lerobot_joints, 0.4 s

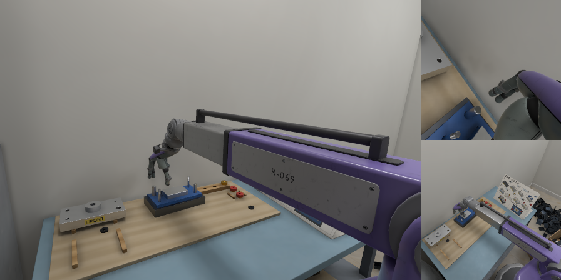R joints -17 88 185 9 -53 -20, 774 260 128, 1 -4 -100, 84 54 -2, 81, tips 15 0 122, 24 96 121, 6 95 123, -9 32 78, -18 32 70. Torso joints 709. Base. Camera -63 308 473, 94 -27 -23, -27 -96 4
{"j1.pos": -17.0, "j2.pos": 88.5, "j3.pos": 185.1, "j4.pos": 9.3, "j5.pos": -53.2, "j6.pos": -20.0, "grip.pos": 87, "thumb_x.pos": 14.9, "thumb_y.pos": -0.1, "thumb_z.pos": 121.9, "index_x.pos": 23.8, "index_y.pos": 96.2, "index_z.pos": 121.4, "middle_x.pos": 6.4, "middle_y.pos": 95.1, "middle_z.pos": 122.9, "ring_x.pos": -8.6, "ring_y.pos": 31.7, "ring_z.pos": 78.5, "little_x.pos": -18.3, "little_y.pos": 32.0, "little_z.pos": 70.4, "t1.pos": 709.3, "forward.pos": 0.0, "left.pos": 0.0, "turn_left.pos": 0.0}

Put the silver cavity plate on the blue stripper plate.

{"j1.pos": -21.6, "j2.pos": 88.6, "j3.pos": 225.2, "j4.pos": 23.2, "j5.pos": -59.9, "j6.pos": -44.1, "grip.pos": 72, "thumb_x.pos": 14.9, "thumb_y.pos": 7.7, "thumb_z.pos": 121.9, "index_x.pos": 23.8, "index_y.pos": 86.7, "index_z.pos": 123.1, "middle_x.pos": 6.4, "middle_y.pos": 88.1, "middle_z.pos": 122.9, "ring_x.pos": -8.6, "ring_y.pos": 31.6, "ring_z.pos": 77.8, "little_x.pos": -18.1, "little_y.pos": 32.1, "little_z.pos": 70.5, "t1.pos": 709.3, "forward.pos": 0.2, "left.pos": 0.2, "turn_left.pos": 0.0}
